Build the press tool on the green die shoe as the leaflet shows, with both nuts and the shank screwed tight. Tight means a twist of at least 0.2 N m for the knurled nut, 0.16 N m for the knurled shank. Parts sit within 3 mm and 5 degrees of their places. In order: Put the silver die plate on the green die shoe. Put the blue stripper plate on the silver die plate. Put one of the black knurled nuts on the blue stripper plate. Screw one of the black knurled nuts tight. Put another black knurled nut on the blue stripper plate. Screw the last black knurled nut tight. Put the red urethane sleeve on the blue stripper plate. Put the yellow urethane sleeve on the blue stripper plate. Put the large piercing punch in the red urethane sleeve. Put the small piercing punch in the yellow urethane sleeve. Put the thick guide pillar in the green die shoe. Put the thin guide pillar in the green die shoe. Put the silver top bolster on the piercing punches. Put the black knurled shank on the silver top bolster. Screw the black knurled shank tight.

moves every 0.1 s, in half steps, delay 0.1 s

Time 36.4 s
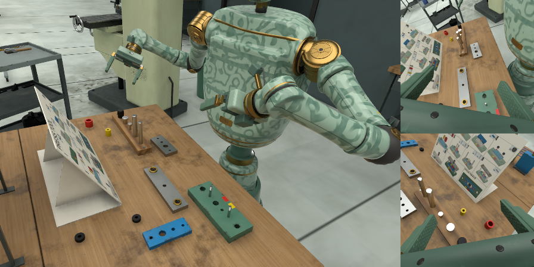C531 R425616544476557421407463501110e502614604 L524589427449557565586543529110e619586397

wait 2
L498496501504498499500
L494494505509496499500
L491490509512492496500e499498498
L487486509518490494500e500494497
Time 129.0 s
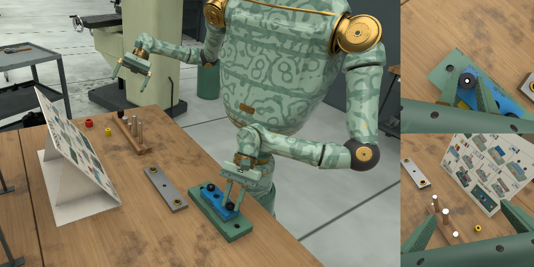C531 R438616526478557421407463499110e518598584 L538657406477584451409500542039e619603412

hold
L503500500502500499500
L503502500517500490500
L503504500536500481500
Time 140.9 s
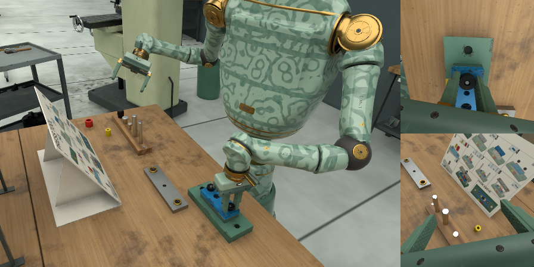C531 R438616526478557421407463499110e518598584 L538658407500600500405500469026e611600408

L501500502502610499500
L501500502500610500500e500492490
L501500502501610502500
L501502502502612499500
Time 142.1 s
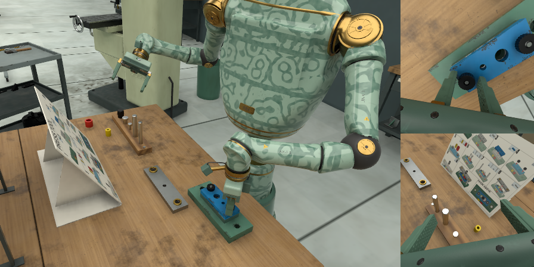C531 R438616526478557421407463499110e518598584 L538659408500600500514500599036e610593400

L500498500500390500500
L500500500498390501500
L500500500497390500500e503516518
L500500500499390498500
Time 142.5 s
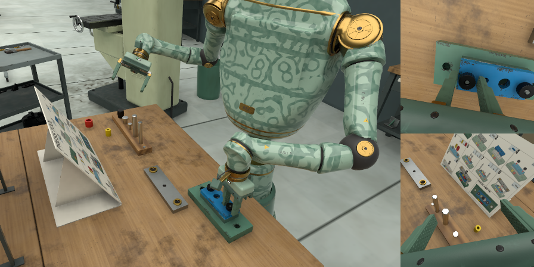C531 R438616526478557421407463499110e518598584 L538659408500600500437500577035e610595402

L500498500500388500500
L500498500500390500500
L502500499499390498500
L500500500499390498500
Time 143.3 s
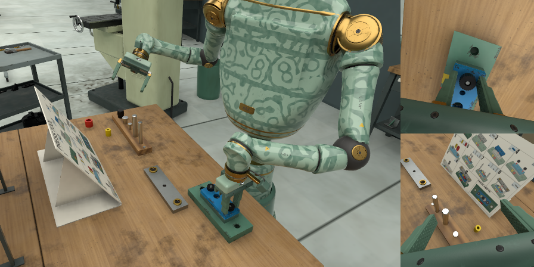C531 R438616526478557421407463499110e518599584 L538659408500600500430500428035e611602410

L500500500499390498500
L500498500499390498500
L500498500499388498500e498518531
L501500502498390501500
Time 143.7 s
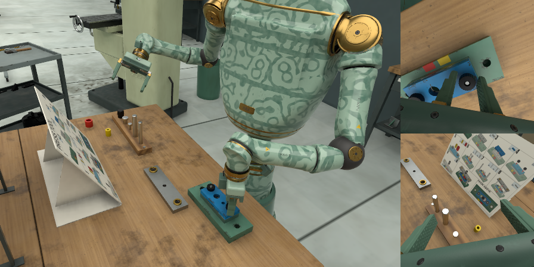C531 R438616526478557421407463499110e518598584 L538659407500600500507500400035e611605414

L500500500498390501500
L500500500500390500500
L500500500499390498500
L500500500499390498500
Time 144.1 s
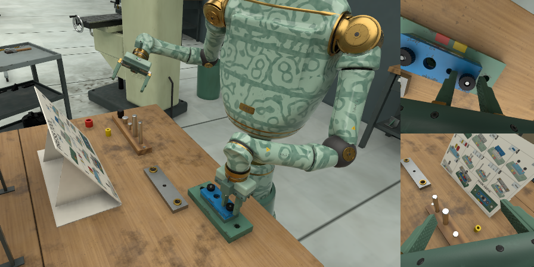C531 R438616526478557421407463499110e518598584 L538659408500600501579501439035e610609421

L500498500498390501500
L500498500498390501500
L500500500500398500500
L500500500499436498500
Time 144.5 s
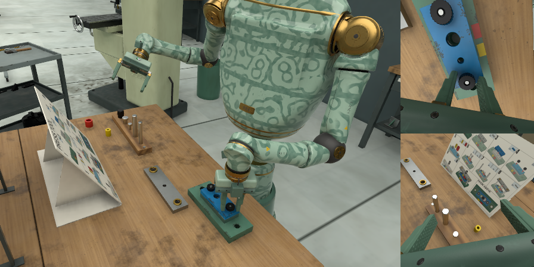C531 R438616526478557421407463499110e518598584 L538659408499600500598501517035e607612431

L500500500499478498500
hold
hold
L500498500500548500488
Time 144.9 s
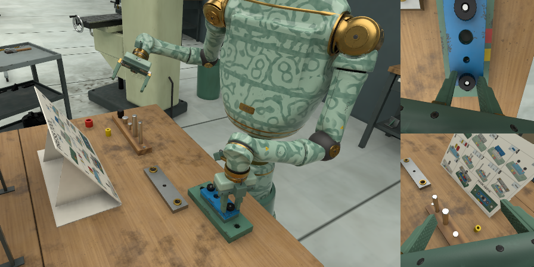C531 R438616526478557421407463499110e518598584 L538659408500600500593500536035e605613435

L500498500500594500500
L502500499501610502500
L502500499501610502500
L500500500500612500495
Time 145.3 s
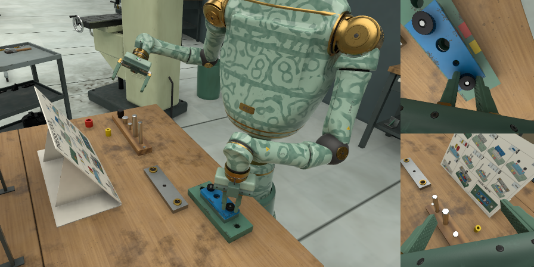C531 R438616526478557421407463499110e518598584 L538659408500600500596501471026e608611428

L500500500500612500500
L500500500502612499500
L500500500502610499500
L501500502500610500500
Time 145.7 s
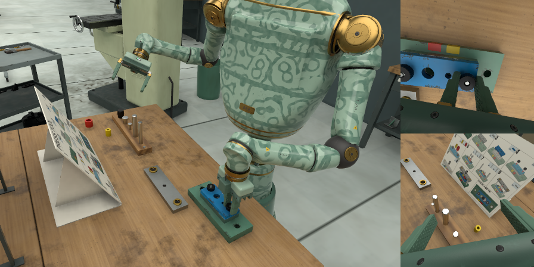C531 R438616526478557421407463499110e518598584 L538659407500600500542500409026e610607419

L501500502501612502500
L501500502503610500500
L501500502502610499500
L501500502502610499500
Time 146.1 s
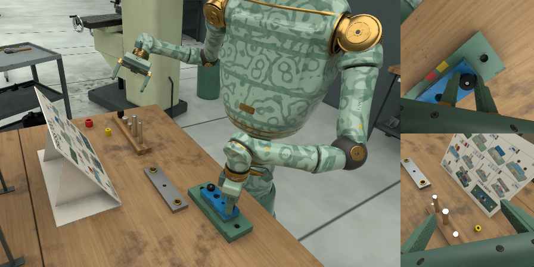C531 R438616526478557421407463499110e518598584 L538659407500600500460500408026e611603412

L501500502502610499500e499490486
L501500502502612499500
L501500502502612499500
L501500502502610499500
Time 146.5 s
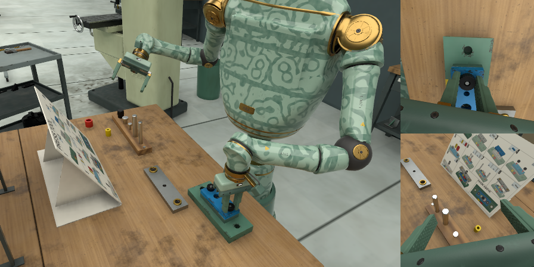C531 R438616526478557421407463499110e518598584 L538659407500600500405500469026e611600408

L502500503502610499500
L502500503502610499500
L502500503502610499500
L502500503500610500500e500492493
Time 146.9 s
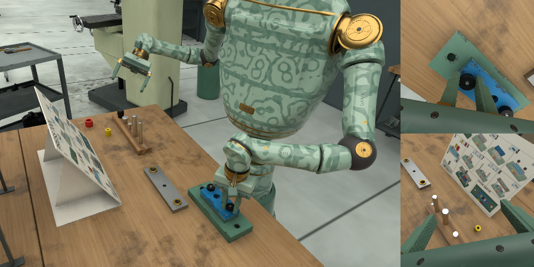C531 R437616526478557421407463499110e518598584 L538659407500600500413500550026e610597404

L502500503500612500500
L502500503502610499500
L502500503502610499500
L504500502502610499500
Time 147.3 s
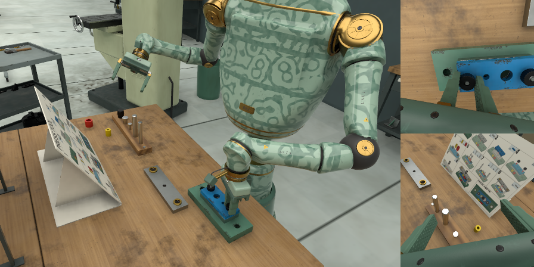C531 R438616526478557421407463499110e518598584 L538659407500600499479500598026e610595402

L504500502502596499510
L504500502502518499509e501502502
L503500500500434500500
L500500500500396500500
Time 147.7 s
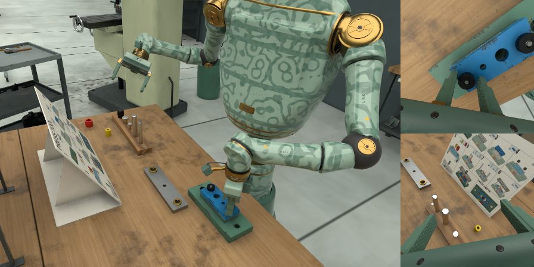C531 R438616526478557421407463499110e518598584 L539659408500600500515500599035e610593400

L497498500500388500500
L498500501499388498500
L500500500499390498500e502514516
L502498499497390500500
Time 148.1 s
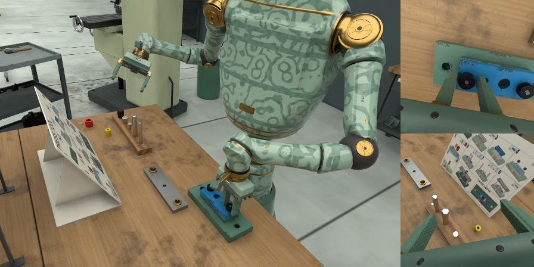C531 R438616526478557421407463499110e518598584 L538659408500600500437500577035e610595402

L502500499498390501500
L500500500500390500500
L498500501500388500500
L500498500499390498500
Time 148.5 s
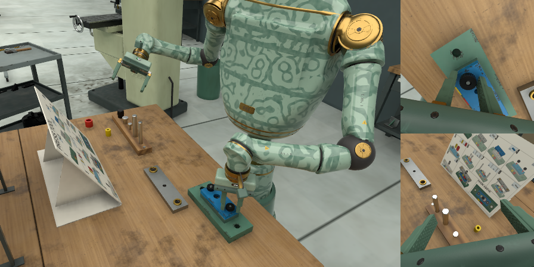C531 R438616526478557421407463499110e518598584 L538659408500600500400500504035e611598405

L503500500499390498500e501518522
L500500500499390498500
L498500501500390500500
L500500500498390501500
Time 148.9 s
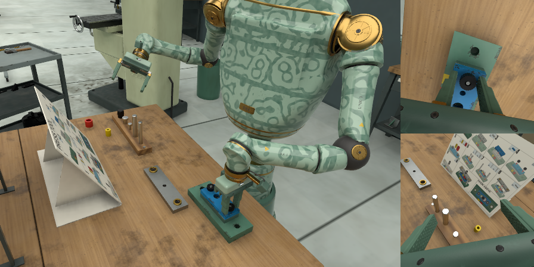C531 R438616526478557421407463499110e518598584 L538659408500600500430501429035e611601410

L500500500497390500500
L500498500499390498500
L500498500500390500500
L500500500500390500500e498518531
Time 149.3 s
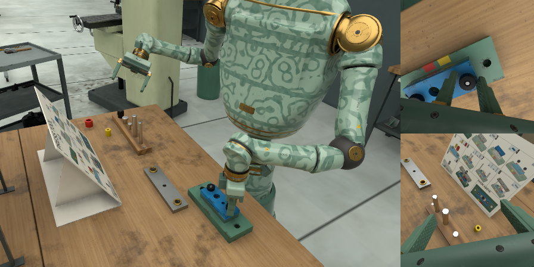C531 R438616526478557421407463499110e518598584 L538659408500600500506500400035e611604414

L502500499500388500500
L501500502499390498500
L500500500497390500500
L500500500498390501500
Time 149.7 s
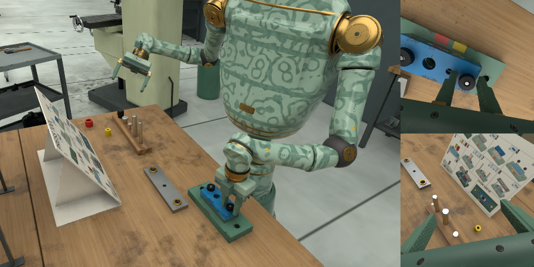C531 R438616526478557421407463499110e518598584 L538659408500600501579500439035e610608421

L500498500500390500500
L500498500499390498500
L500500500499404498488
L501500502498484501500
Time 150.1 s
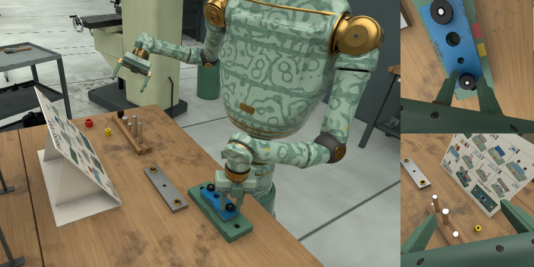C531 R438616526478557421407463499110e518598584 L538659408500600501599500516035e607612430

L501500502498566501500
L501500502500604500500
L501500502502614499500
L501500502502614499496
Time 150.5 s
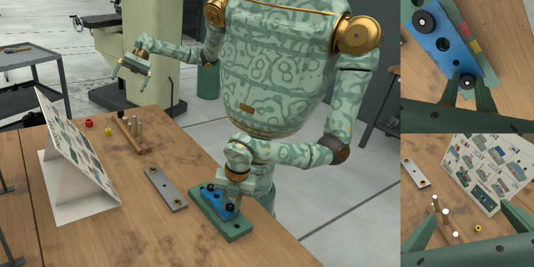C531 R438616526478557421407463499110e518598584 L538659407500600500596500471026e608611427

L501500502502612499500
L501500502502610499500
L501500502500610500500
L501500502501610502500
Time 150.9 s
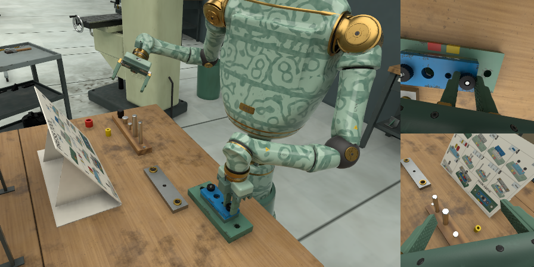C531 R438616526478557421407463499110e518598584 L538659407500600500541500409026e610607418

L501500502502610499500
L501500502502610499500
L501500502502610499500e501488482
L501500502502610499500
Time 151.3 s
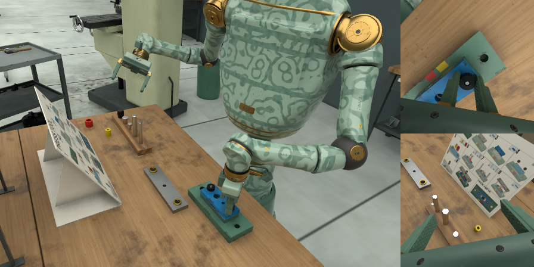C531 R438616526478557421407463499110e518598584 L538659407500600500460500408026e611603412

L501500502502612499500
L501500502502610499500
L501500502502610499500
L501500502502610499500
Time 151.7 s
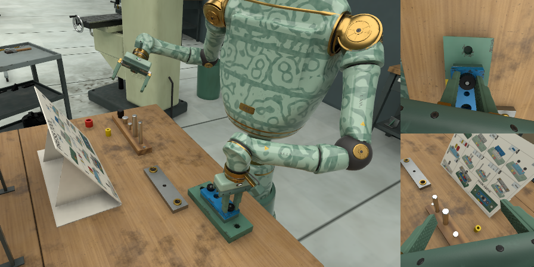C531 R438616526478557421407463499110e518598584 L538659407500600500405500469026e611600408

L501500502502610499500e500490490
L501500502502610499500
L501500502500612500500
L501500502500610500500
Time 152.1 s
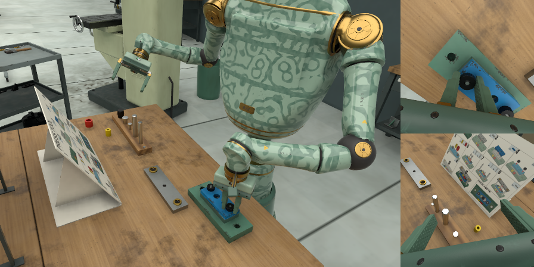C531 R438616526478557421407463499110e518598584 L538659407500600500413500550026e610597404

L501500502502610499500
L501500502502610499500
L501500502502610499500e500494493
L501500502503612500500
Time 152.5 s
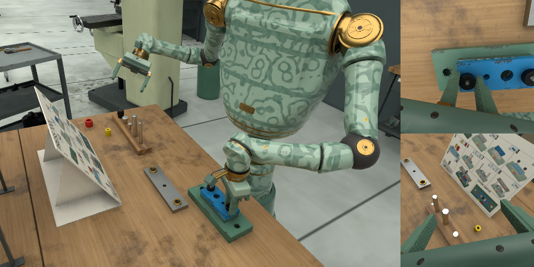C531 R438616526478557421407463499110e518598584 L538659407500600499479501598026e610594401

L501500502503604500500
L501500502500564500500
L501500502500522500500
hold
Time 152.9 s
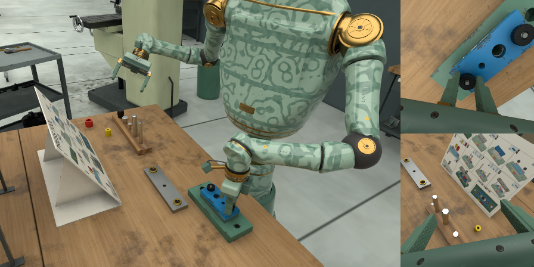C531 R438616526478557421407463499110e518598584 L538659407500600499538501592026e610593400

hold
L501500502500452500510
L501500502500406500509
L500500500500390500500
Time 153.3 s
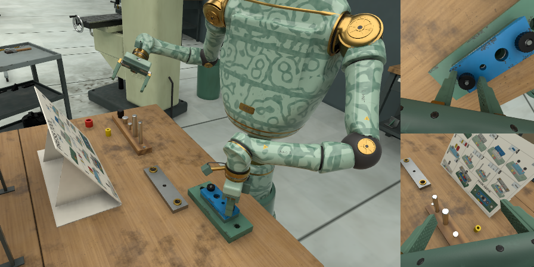C531 R438616526478557421407463499110e518598584 L538659408500600500516500599036e610593400

L500500500500388500500
L500500500497388500500e502516516
L500500500497390500500
L499500498498390501500
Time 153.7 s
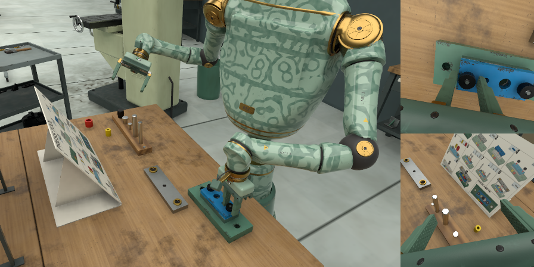C531 R438616526478557421407463499110e518598584 L538659408500600500436500577035e610595402

L499500498500390500500
L500500500500390500500
L500500500499388498500
L502498499499390498500e500516520
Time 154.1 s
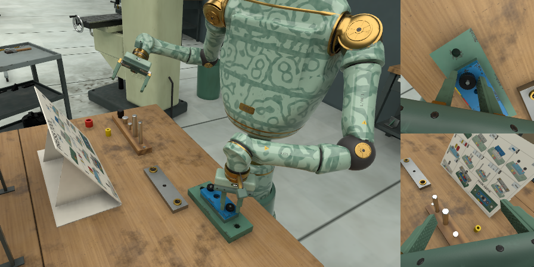C531 R438616526478557421407463499110e518598584 L538659408500600500400500504035e611598405

L502500499500390500500
L500500500498390501500
L501500502499390498500
L500500500499390498500
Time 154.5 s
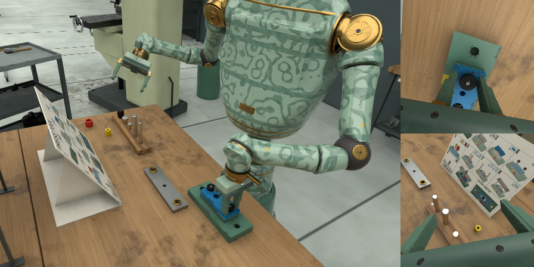C531 R438616526478557421407463499110e518598584 L538659408500600500430500429035e611601409

L500500500500388500500
L500498500500390500500
L500500500500390500500e497518530
L500500500499390498500
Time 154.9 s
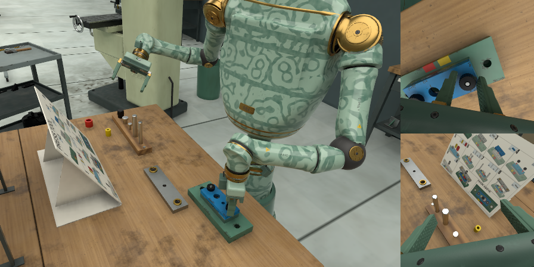C531 R438616526478557421407463499110e518598584 L538659407500600501507501400035e611604413

L501500502499390498500
L500500500497390500500
L500498500497390500500
L500498500500390500500
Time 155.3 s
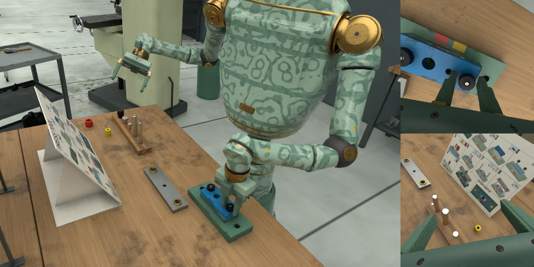C531 R438616526478557421407463499110e518598584 L538659408500600500579500438035e610608420

L500500500500390500500
L500500500497390500500
L500500500497406500465
L501500502500484500500
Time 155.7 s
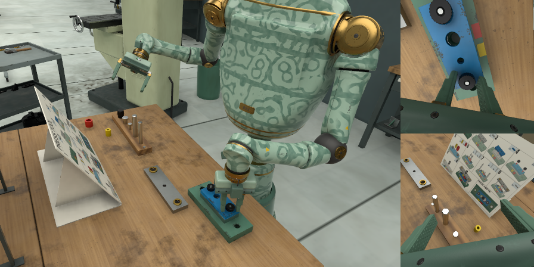C531 R438616526478557421407463499110e518598584 L538659408500600500599500516035e607612429

L501500502500568500500
L501500502500608500500
L501500502501616502500
L501500502501616502500
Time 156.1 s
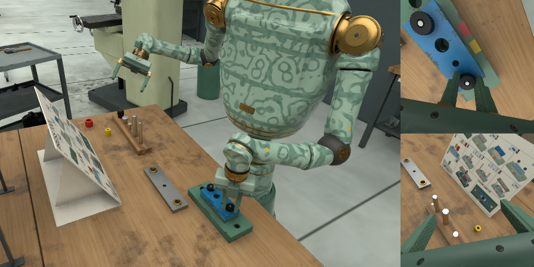C531 R438616526478557421407463499110e518598584 L538659407500600500595500469025e608610426

L501500502502616499500
L501500502502616499500
L501500502502614499500
L501500502502614499500
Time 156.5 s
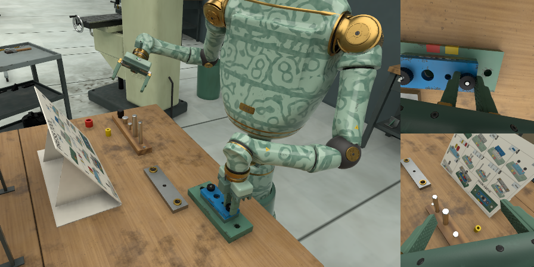C531 R438616526478557421407463499110e518598584 L538659407500600500537500407025e610606417

L501500502502614499500
L501500502502614499500
L501500502502614499500e499488481
L501500502502616499500
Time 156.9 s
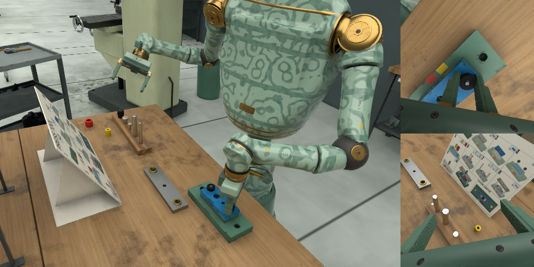C531 R438616526478557421407463499110e518598584 L538659407500600500453499412025e611602411

L501500502502614499500
L501500502502614499500
L501500502502616499500
L501500502502618499500
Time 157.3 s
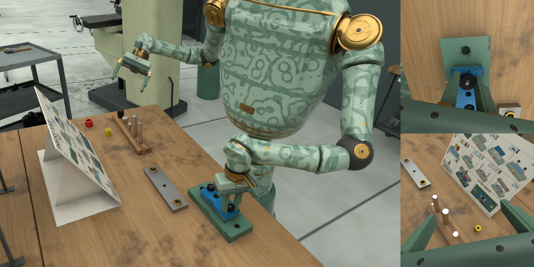C531 R438616526478557421407463499110e518598584 L538659407500600500402500478026e611599407

L503500500500618500500e497490490
L501500502500616500500
L502500499500616500500
L501500502500618500500
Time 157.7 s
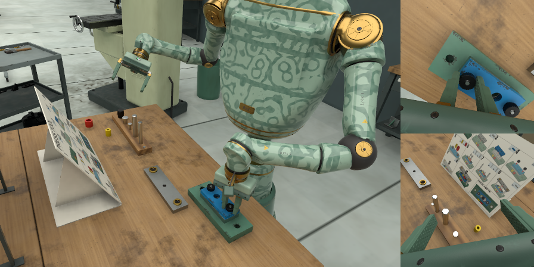C531 R438616526478557421407463499110e518598584 L538659407500600500420500560027e610597404

L501500502500612500500
L501500502500592500500
L500500500500568500500
L500500500500546500500e498500501
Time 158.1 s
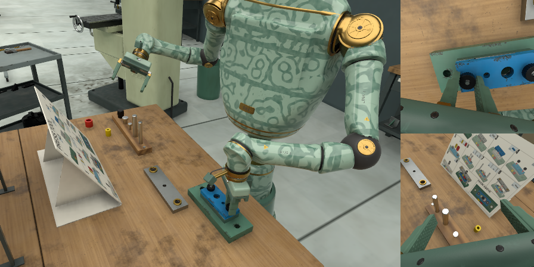C531 R438616526478557421407463499110e518598584 L538659407500600500482500598026e610594401

L501500502500530500500
L501500502500518500500
hold
hold
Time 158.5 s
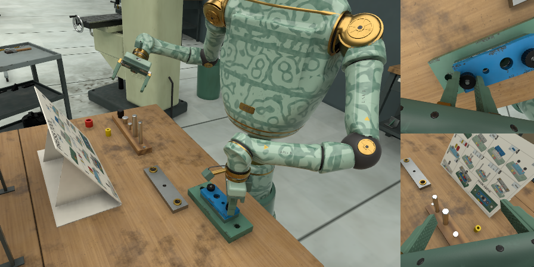C531 R438616526478557421407463499110e518598584 L539659407500600500500500600026e610593401

L500500500500500500500
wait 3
L500500500500500500513
hold
L501498502
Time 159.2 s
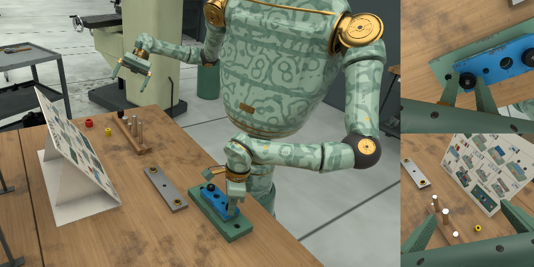C531 R438616526478557421407463499110e518598584 L539659407500600500501500600038e610593400

L504484502500498500500
L508468501500494503500
L536472509498480511500
L573488519497462517500
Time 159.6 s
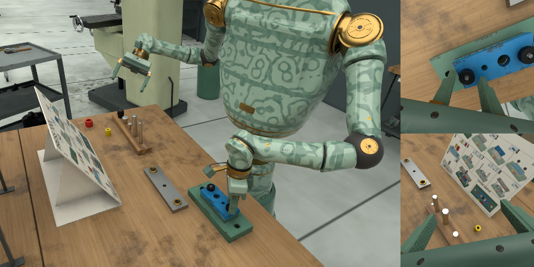C531 R437616526478557421407463499110e518598584 L539656408499600499499501600039e612592399

L598502525496452522500
L606508527493446525500
L609510527490444524500
L610512526489444523500
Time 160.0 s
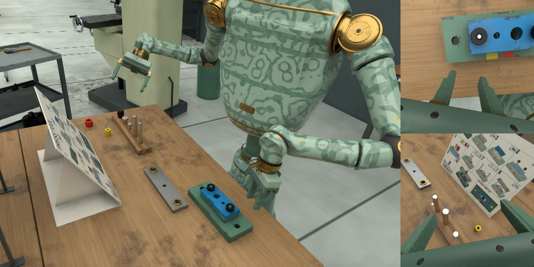C531 R438616526478557421407463499110e518598584 L558655412484598493466501594039e637590401

L612514525486444522500
L611514523484446519500
L601512520485450516500
L586510516485458513500
